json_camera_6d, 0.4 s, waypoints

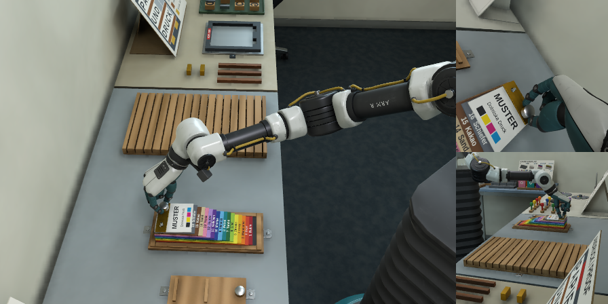R -170 139 1186, 0 67 74, -89 34 -31, 2, tips 3 35 125, 28 59 126, 7 45 70, -10 42 62, -21 41 56. Base. Camera 1853, 0 -68 -74
{"arm": {"position": [-0.170, 0.139, 1.186], "rotation": [0.463, 0.656, -0.596, -0.886, 0.340, -0.314], "gripper": 0.002, "thumb": [0.003, 0.035, 0.125], "index": [0.028, 0.059, 0.126], "middle": [0.007, 0.045, 0.070], "ring": [-0.010, 0.042, 0.062], "little": [-0.021, 0.041, 0.056]}, "base": [0.000, 0.000, 0.000]}

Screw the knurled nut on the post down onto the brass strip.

{"arm": {"position": [-0.169, 0.139, 1.186], "rotation": [0.463, 0.656, -0.596, -0.887, 0.340, -0.314], "gripper": 0.000, "thumb": [0.016, 0.041, 0.123], "index": [0.018, 0.053, 0.123], "middle": [0.006, 0.045, 0.070], "ring": [-0.010, 0.042, 0.061], "little": [-0.021, 0.041, 0.056]}, "base": [0.000, 0.000, 0.000]}
